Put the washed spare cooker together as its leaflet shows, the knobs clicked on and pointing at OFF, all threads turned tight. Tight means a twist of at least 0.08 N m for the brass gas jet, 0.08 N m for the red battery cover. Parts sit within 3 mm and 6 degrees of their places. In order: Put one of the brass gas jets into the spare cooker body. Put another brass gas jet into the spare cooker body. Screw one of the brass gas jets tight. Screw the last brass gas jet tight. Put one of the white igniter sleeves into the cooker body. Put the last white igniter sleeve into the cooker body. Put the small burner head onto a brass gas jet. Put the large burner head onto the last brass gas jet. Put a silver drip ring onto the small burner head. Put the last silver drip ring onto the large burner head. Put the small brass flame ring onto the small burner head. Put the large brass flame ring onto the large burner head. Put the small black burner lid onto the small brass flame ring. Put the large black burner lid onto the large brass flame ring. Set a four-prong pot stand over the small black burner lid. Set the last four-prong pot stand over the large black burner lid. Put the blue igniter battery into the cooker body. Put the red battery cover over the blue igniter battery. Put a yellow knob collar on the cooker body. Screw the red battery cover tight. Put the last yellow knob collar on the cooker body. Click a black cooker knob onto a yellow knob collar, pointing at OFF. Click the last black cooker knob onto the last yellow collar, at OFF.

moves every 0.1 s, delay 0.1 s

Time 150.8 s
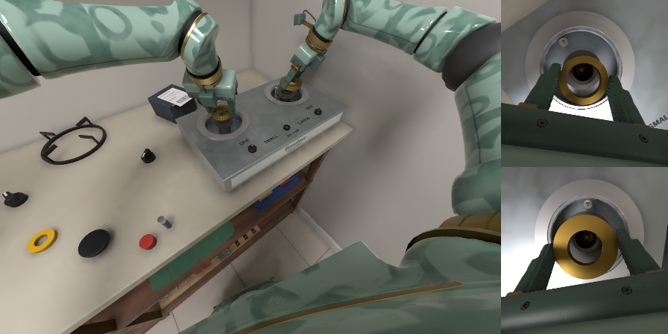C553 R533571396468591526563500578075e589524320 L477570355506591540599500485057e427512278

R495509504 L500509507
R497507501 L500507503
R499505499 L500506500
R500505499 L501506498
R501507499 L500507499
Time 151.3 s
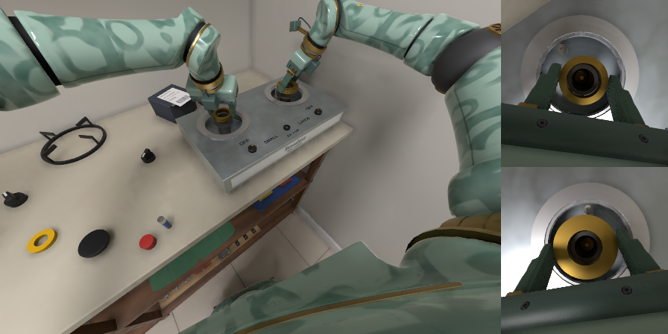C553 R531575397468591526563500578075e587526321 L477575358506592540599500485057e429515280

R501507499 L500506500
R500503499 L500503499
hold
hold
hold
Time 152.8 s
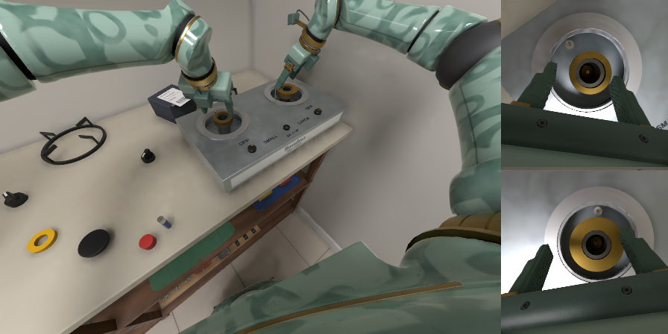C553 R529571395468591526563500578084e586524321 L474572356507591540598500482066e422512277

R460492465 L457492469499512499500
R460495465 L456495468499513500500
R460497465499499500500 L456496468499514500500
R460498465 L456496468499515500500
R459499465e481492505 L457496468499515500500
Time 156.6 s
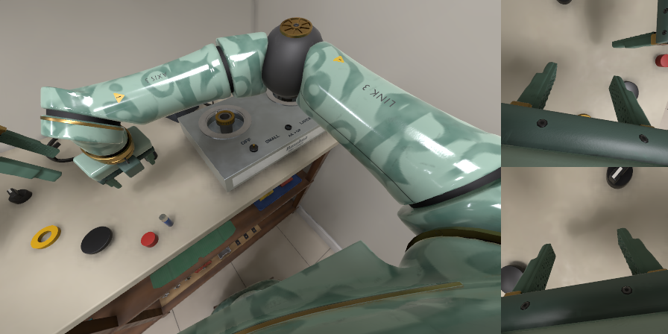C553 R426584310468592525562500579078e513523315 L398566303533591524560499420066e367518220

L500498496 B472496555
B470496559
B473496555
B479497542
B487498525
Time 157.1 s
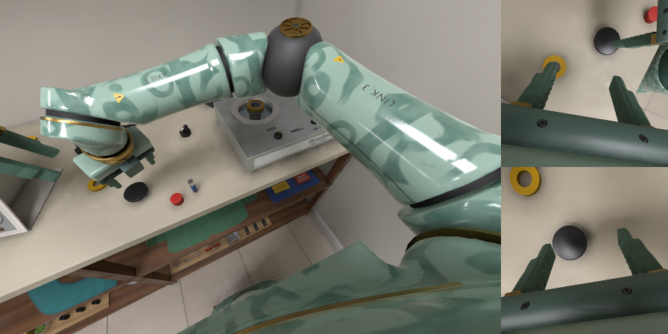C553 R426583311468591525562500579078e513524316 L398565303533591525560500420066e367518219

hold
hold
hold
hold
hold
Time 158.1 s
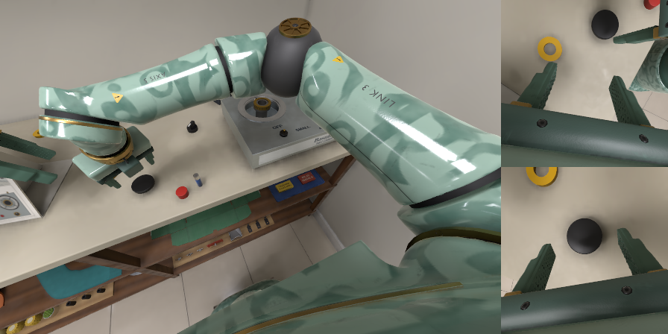C553 R425583310468591525562500579078e512523315 L395566300533591524560500420066e366518217

L460510470
L458510469
L457510468500500500500
L456511468
L456511468
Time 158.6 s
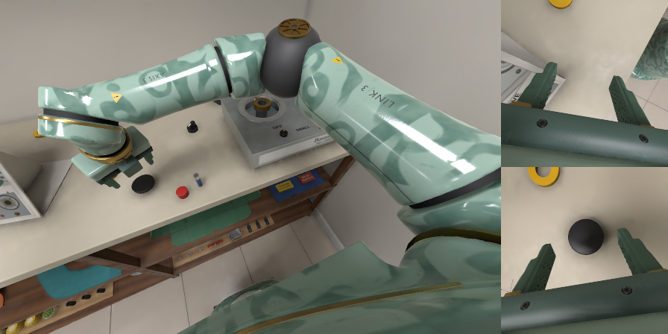C553 R425583310468591525561500579078e512524315 L373572285533591525560500420066e365525201

L457511468
L457511468
L456511468
L456511469
L456510469
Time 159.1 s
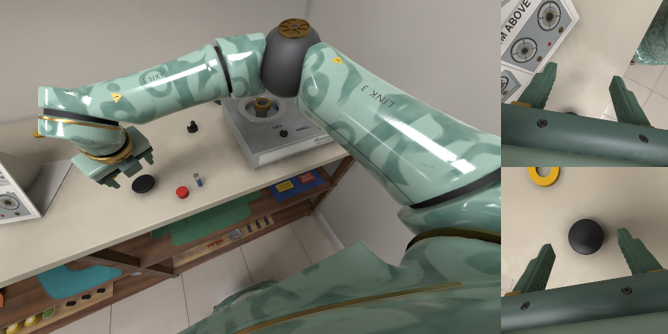C553 R425583310468591525561500579078e512524315 L352578269533591525560500420066e366531191

L458510470
L465509475500500501500
L474506482
L486502490
hold
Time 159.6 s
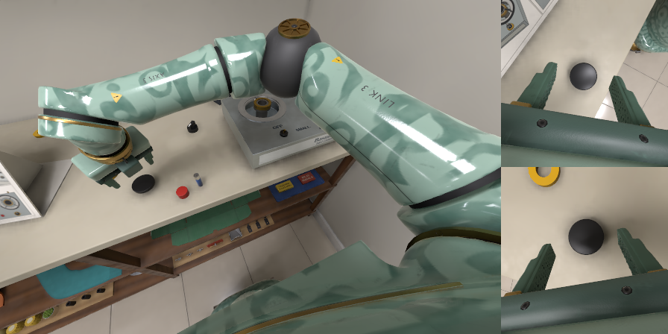C553 R425583310468591525561500579078e512524315 L332583254533591525560500420066e366532190

hold
L501499500500500500500
hold
L500500500
hold
hold
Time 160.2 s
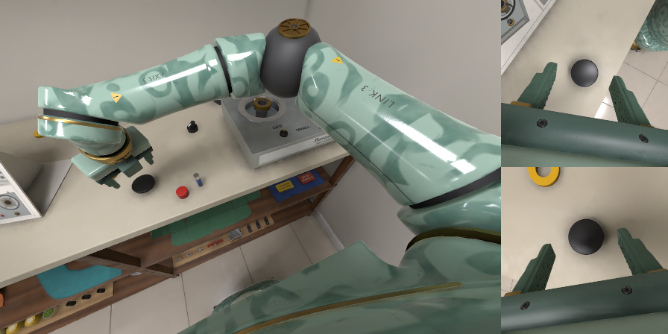C553 R425583310468591525561500579078e512524315 L331583254533591524560500420066e366532191

hold
R500500499
hold
hold
R500499499
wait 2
R498509502 L503509499
R495519504 L506519499
R495525503 L506526498
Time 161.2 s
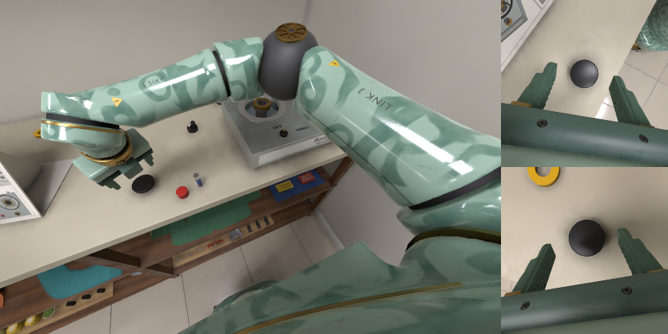C553 R424586311468591525561500579078e511525315 L332586254532591524560500420066e365532190

R497526501 L504526499
R499521501 L502521499
R500514500 L501514500
R501507500 L500507500
hold
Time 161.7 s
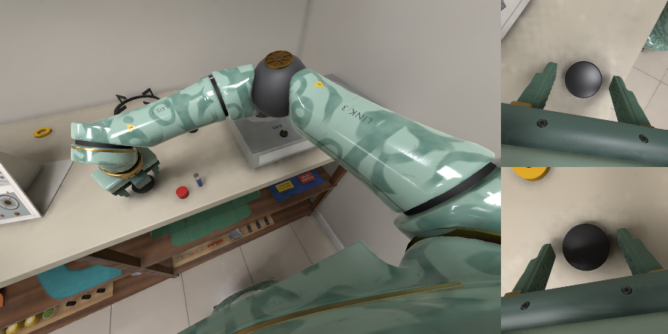C553 R423597311468592525561500579078e509532314 L333597254533591524560500420066e366534190

hold
R500499499500500501466 L501499499500499500466
hold
hold
hold
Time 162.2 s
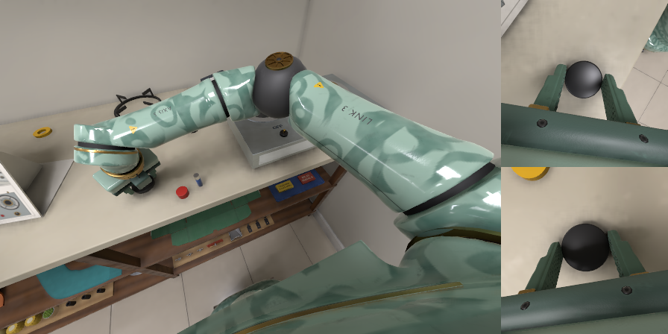C553 R423597312468591525561500579057e510533315 L333597254532591525561500421045e366535190

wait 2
R503490501 L503490502
R507480504 L508481505
R519476512 L522478512
R531477519 L536480520
R539479525 L544483526500501500500
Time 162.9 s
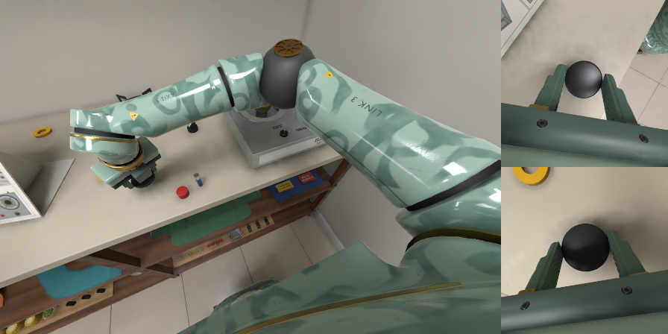C553 R426591314467591525561500579057e514528317 L338591257532591525561500421045e366534188

R543481527 L547484528
R544483528 L548486528
R544484528 L549488528
R544485528 L549489528
R545486528 L549489528e496492518
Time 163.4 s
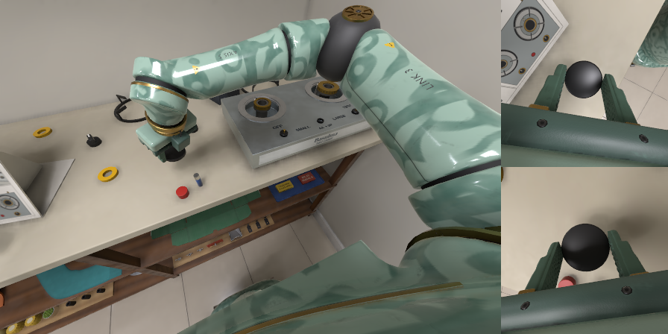C553 R448581328467591525561501579057e537522326 L362584271532592525561500420045e366533189

R545486528 L549489529500500500500e496488523
R545487528 L549489529
R545487529 L549490529
R544487529 L549490529
R544488529 L549490529
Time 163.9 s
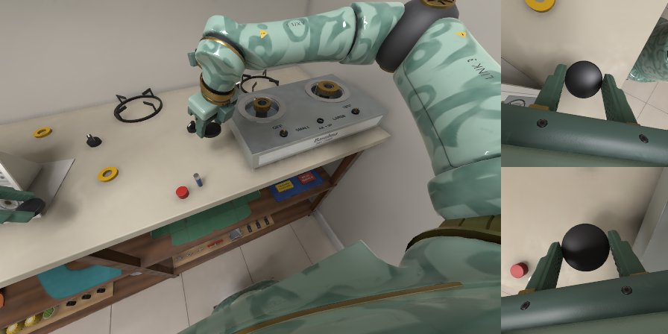C553 R472574343467591525561500579057e562519327 L387578287532592524561500420045e364528201

R544488528 L549490529e504486541
R545489528 L549491529
R545490528 L549491529
R544490529 L549491529500500500500
R544490529 L548491530
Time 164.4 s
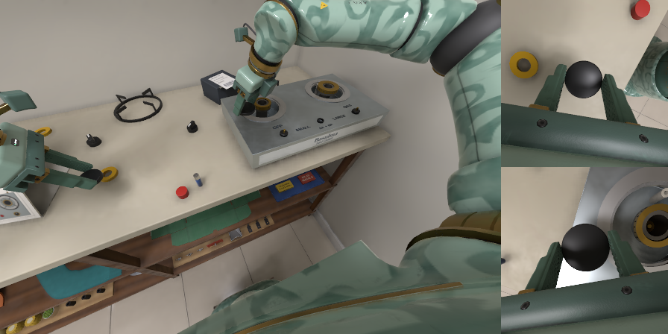C553 R496568358467591525561500579057e583519322 L413573302532591525561500420045e367521223

R545491528 L548491530
R545492528 L549491530
R544492529e518499490 L549491530e528489544
R544494529e514499491 L549492529e530489541
R544496528e511500493 L549492530501500500500
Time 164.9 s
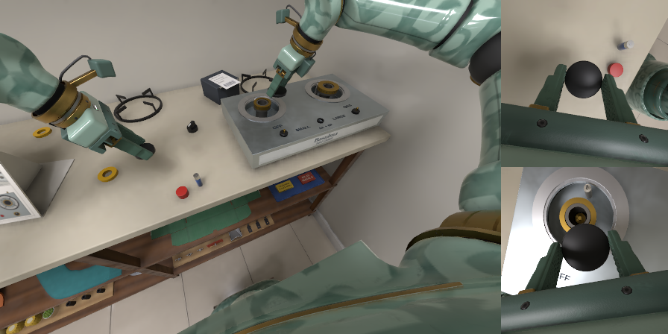C553 R520564373468591525561500579057e595521316 L439569318532592524560499420045e379516247

R543499527500501500500 L549492530
R533504522 L550491530
R523509514 L549492530
R511506507 L548492530
L547492529
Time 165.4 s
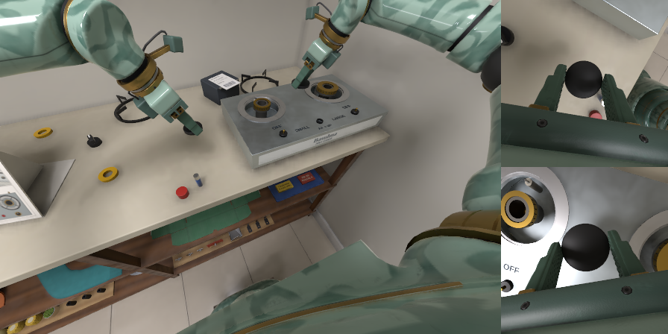C553 R539566386468592524562501579056e599523314 L465565334532592524560500420045e399513267

L540493524
L530495517
L516497509
hold
L500499500
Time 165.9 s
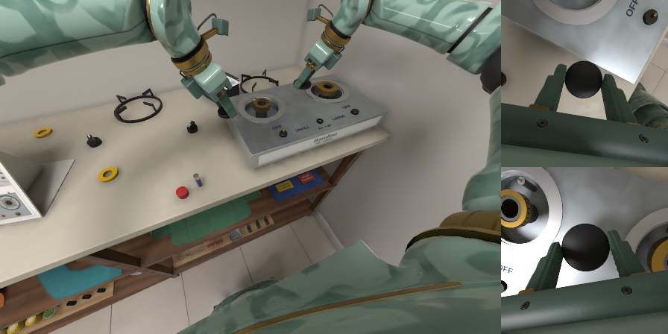C553 R540567386468591525562500579056e599523314 L483562345532592524560500420045e418513277

L500499500
hold
hold
R500499499 B501500498
B504501495
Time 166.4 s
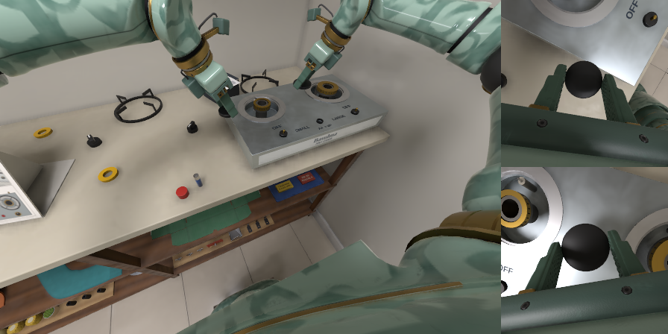C553 R540567386468591525562500579056e599523314 L483562345532591524560500420045e418513277

B508501492
B511502488
B513502484
B515502481
B518503479
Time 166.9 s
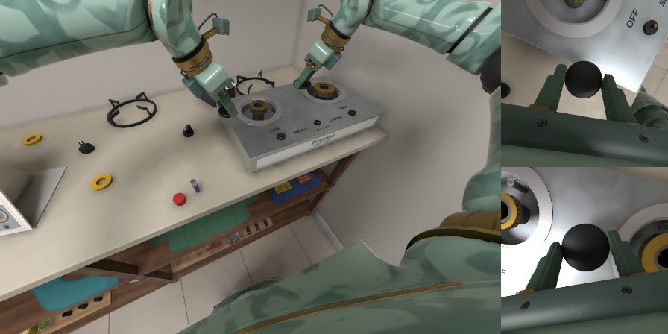C553 R540567386468592525562500579056e599523314 L483562345533591524560500420045e419513277

B520503477
B521503475
B521503474
B522504474
B522504475
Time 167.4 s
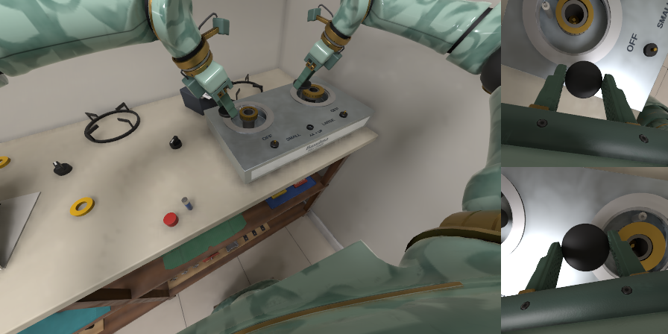C553 R540567386468592525562500579056e599523314 L483562345533591524560500420045e419513277

B521503475
B519503477
B518503479
B516502481
B514502484
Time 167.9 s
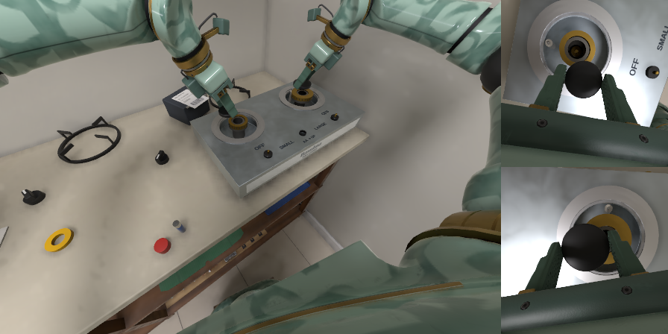C553 R540567386468591525562500579056e599523314 L483562345532591524560500420045e418513277

B511502487
B508501490
B505501494
hold
hold
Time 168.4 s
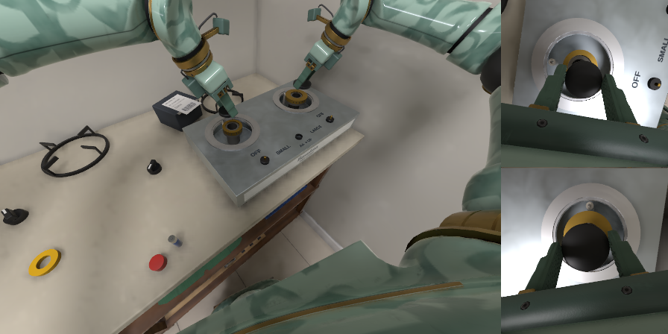C553 R540567386468591525562500579056e599523313 L483562345532591524560500420045e418513277

hold
hold
hold
R497507503 L503510503
R495514506 L505520506
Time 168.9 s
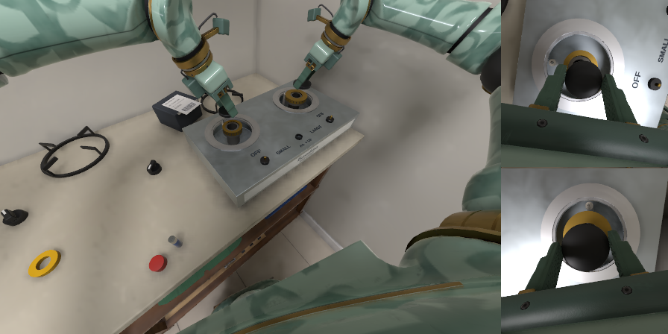C553 R540567387468591525562500579056e599523314 L483563345533591524560500420045e419513277

R495516506 L504523506
R498512503 L502518504
R499508499 L501512501
R500506499 L501509499
R500507499 L500508499
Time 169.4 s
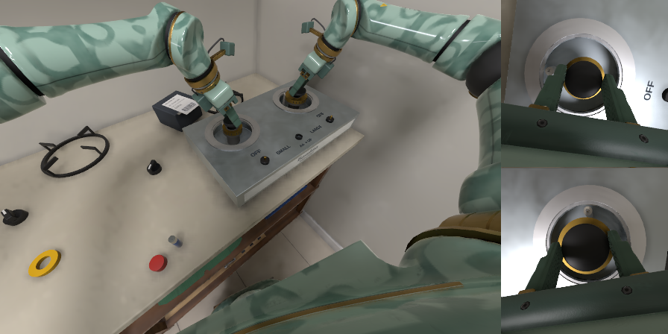C553 R538574389468591525562500579056e597526316 L485573348532591524560500420045e421519279

R500507499 L500508499
hold
L500501499
hold
hold
R500500500500500500510 L500500500500500500510
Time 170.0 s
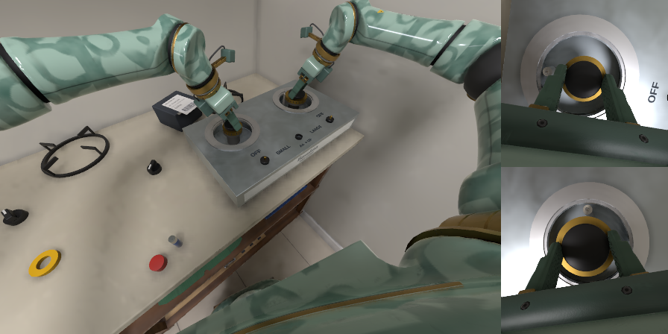C553 R538576389468591525562500579056e597527316 L485576348533591524560500420045e420521279

hold
hold
hold
R500494500 L499494499
R498482501500499500500 L498485499500498500500
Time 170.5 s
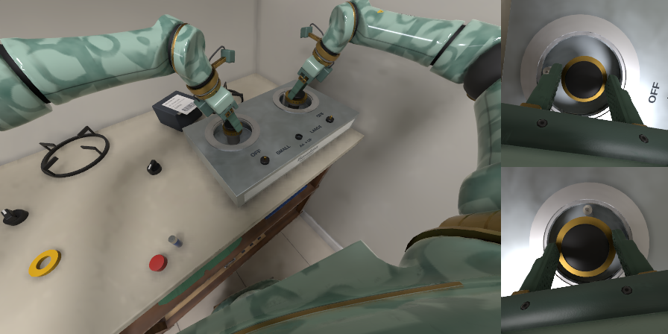C553 R538576389468591525562500579066e597527316 L485576348533591524560500420055e420521279

R487473505500495500500 L488481499500493500500
R470474511499491499500 L471485498500486501500
R457481517499488498500 L454492499500479501476
R450489521499486498500 L446498499500474500500
R454495520500487499500 L444500498499469500500
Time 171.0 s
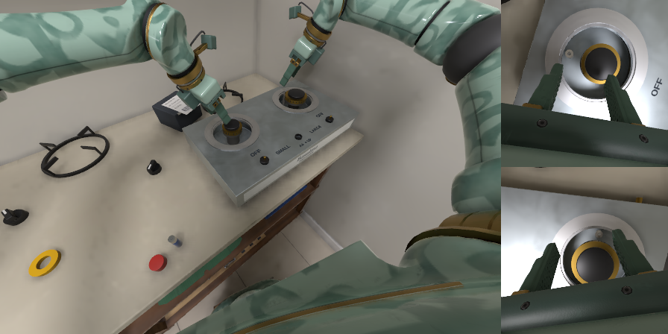C553 R530567393467592521554500584066e584522322 L476569348528591529571500430052e413515276

R463499516501491500500 L443502497499466501500
R477500510501495500500 L443503497500464501500
R490500504 L443504496500462501500
L442504496499460501500
L443505496499460500500
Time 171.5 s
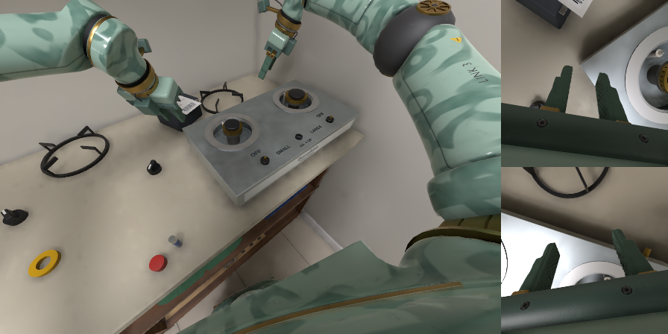C553 R511565401465593514539500592066e561521327 L443571347504592540600500490031e399511266

L443505495499459500500
L442506494499459501500
L443506494499460501500
L444506494500461501500
L444507494500462501500
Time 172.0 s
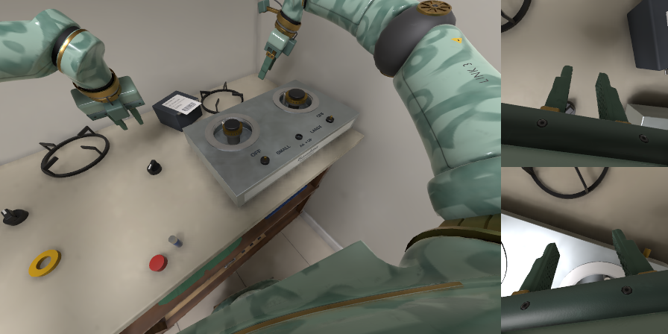C553 R512565401465593515539500592066e561521327 L412574344477592531580499560031e394511263

L445507493499464500500
L445507493499467500500
L446507494500470500500
L453506495500475500500
L464505496500482500500
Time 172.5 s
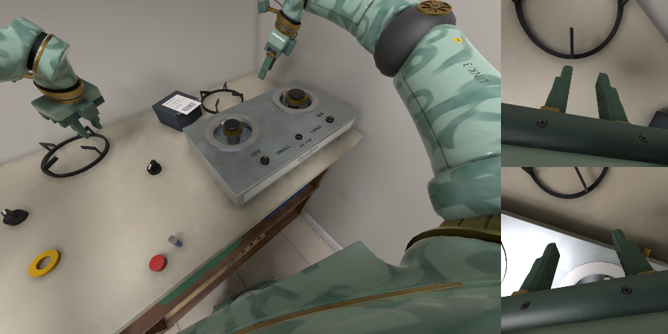C553 R512565401465593515539500592066e561521327 L383578341464593511528500596031e394515264

L478503497500490501500
L490501498500496501500
hold
hold
L501499500
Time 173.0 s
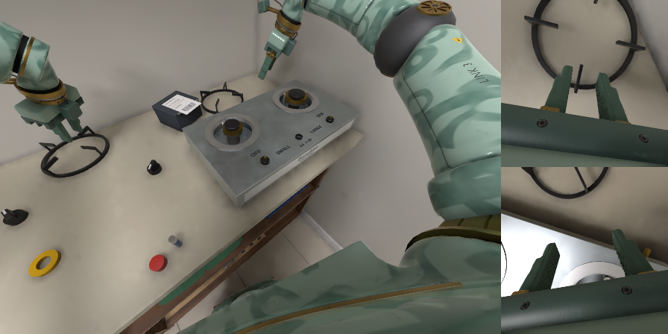C553 R512565401465593515539500592066e561521327 L371580340463593504510500599031e395519265

hold
hold
hold
L497509499
L494520498500501500500
L495527497
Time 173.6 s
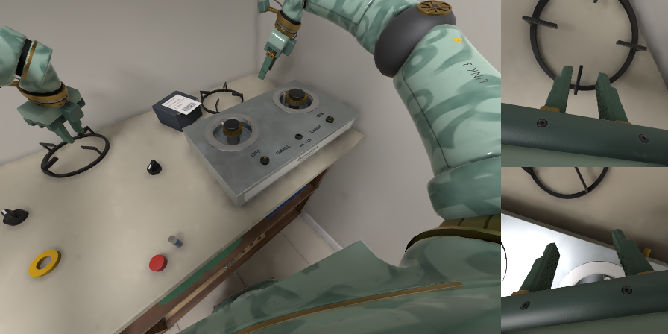C553 R512565401465593515539500592066e561521327 L371582340462593504511500599031e394520266

L498527498
L500521499
L500514500
L500507500
hold
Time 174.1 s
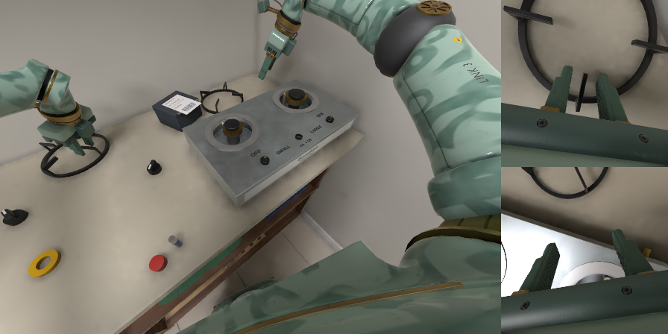C553 R512565401465593515539500592066e561521327 L370594339462593504511500599031e393526266

hold
L501499499500500500470
hold
hold
hold
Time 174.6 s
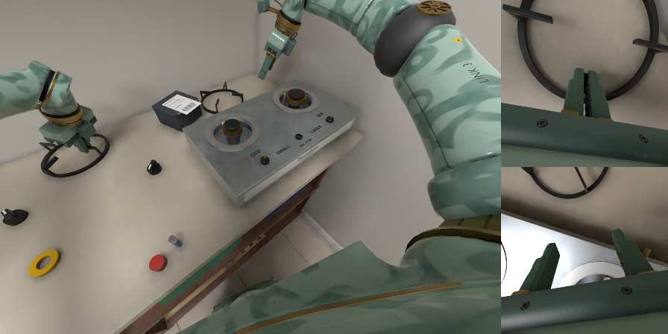C553 R512565401465593515539500592066e561521327 L370594339462593504511500599005e393527266

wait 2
R500508500500500500464 L502489498500503499500
R501517500 L507479496500507499500
R501521499 L521474490500515501500
R501517499 L536474484500525501500
R501510499 L545475482500533500500
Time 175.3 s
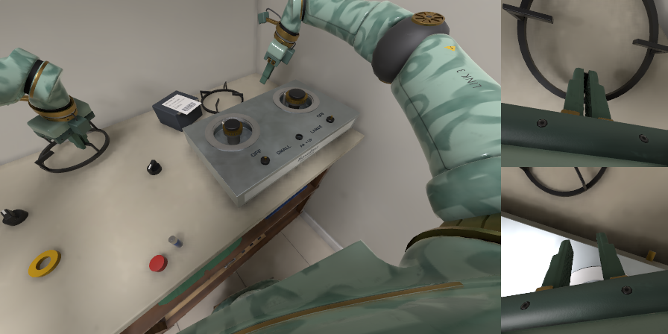C553 R512572401466593515539500592030e562524327 L376586336464593511528500596005e390521262

R500503499 L549477484499539500500
Re501502500 L552478487499542500500e491481480
L555478492499544500500e495483484
R501499499 L555477498500544500500
L555476505500543500500
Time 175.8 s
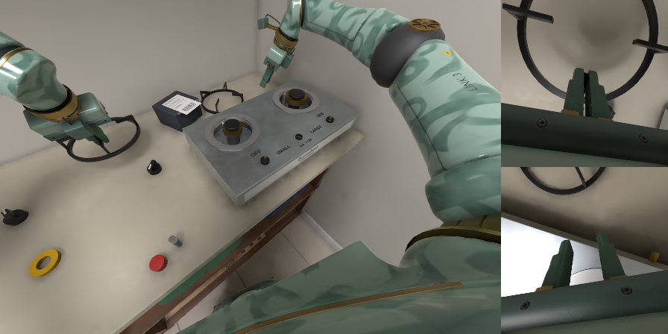C553 R512574401466593515539500592030e562526328 L403575330481593532586500551005e382510249

L551476516500540500500
L545476525501536499500
L531480528501527499500
L518485525501517500500
L508492516501508500500
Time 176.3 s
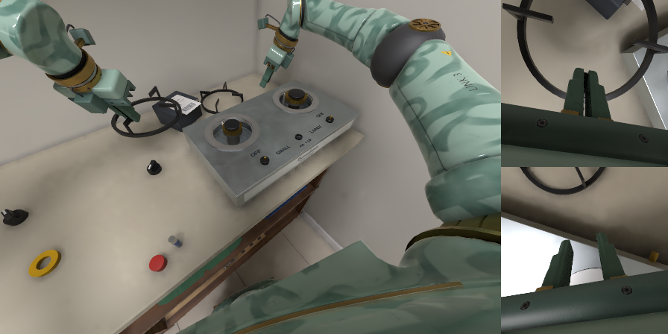C553 R512574401466593515539500592030e562526328 L425564340504593536600500490005e388508255

L503496506502503500500
hold
hold
B501496504
B503486518
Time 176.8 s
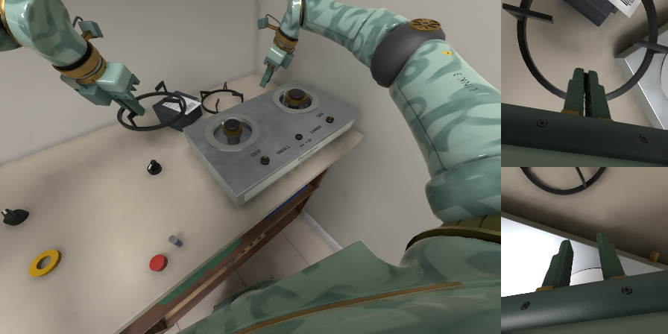C553 R512574401466593515539500592030e563526328 L426563343505593537599500485005e391508258

B505472535
B508460550
L502498500 B510454559
B511452562
B510456557
